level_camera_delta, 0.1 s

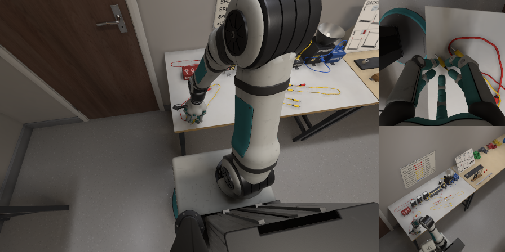R 28 735 416, -4 100 -5, 64 6 76, 30, tips 0 -23 147, 22 -7 146, 14 18 147, -13 18 147, -22 -7 147. Base. Camera 1539, 0 90 45, 100 0 0

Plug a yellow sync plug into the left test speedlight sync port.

R499503499t500500500i501500500m500501499r500500500l499500500 B500500500
